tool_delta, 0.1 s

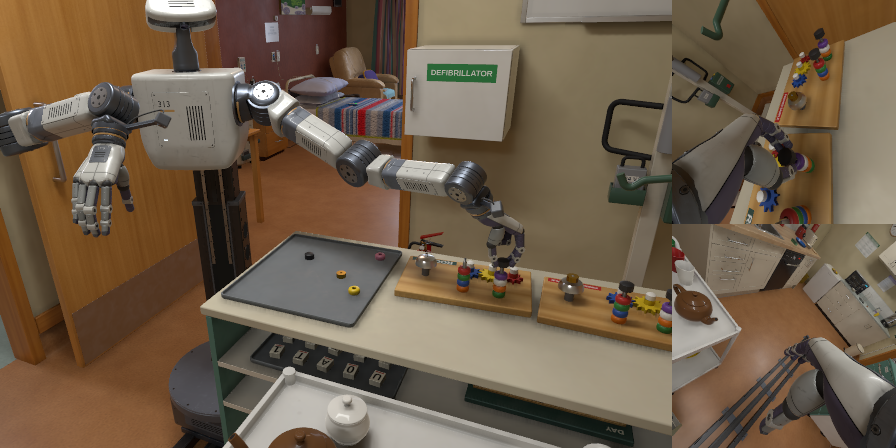R -429 342 868, 0 100 0, -4 0 -100, 96, tips 15 -12 123, 21 106 124, 4 106 125, -13 107 122, -28 104 102. L 376 522 1007, 0 100 0, -97 0 -24, 22, tips 15 -29 125, 24 -65 126, 6 -67 125, -10 -40 66, -21 -39 60. Base. Camera 640, -1 39 92, 100 2 0

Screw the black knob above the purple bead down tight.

R500500500 L500501500500500500485t500496499i499502499m500503499r500500500l500500500 B500500500
